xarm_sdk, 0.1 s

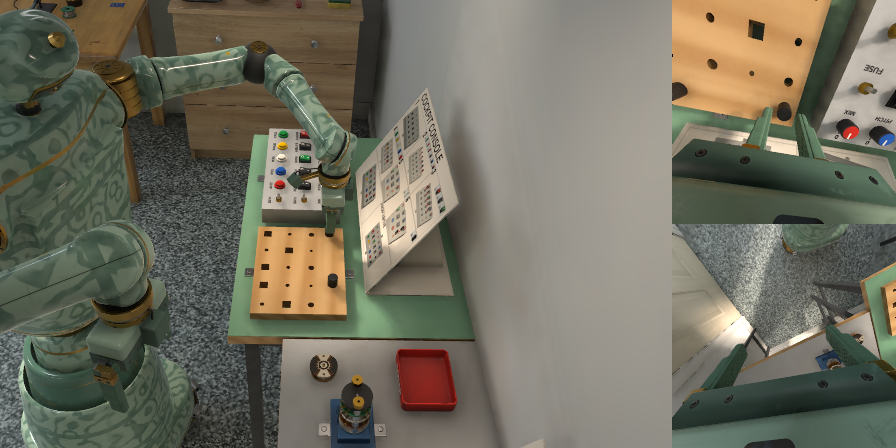R 424 -308 259, 0 0 -100, 0 100 0, 110. L 536 283 41, -1 1 -100, -28 96 1, 33. Base. Camera 763 -707 969, -16 72 -68, 96 26 5
right.set_servo_cartesian([424.4, -308.4, 259.4, 180.0, 0.0, 180.0])
right.set_gripper_position(850)
left.set_servo_cartesian([536.1, 282.8, 40.5, 179.3, -0.3, -163.6])
left.set_gripper_position(256)
base.move(0.0, 0.0, 0.0)

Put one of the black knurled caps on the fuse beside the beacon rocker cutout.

right.set_servo_cartesian([424.4, -308.2, 259.4, 180.0, 0.0, 180.0])
left.set_servo_cartesian([535.4, 283.5, 26.0, 179.3, -0.3, -163.6])
base.move(-0.1, 0.1, 0.0)
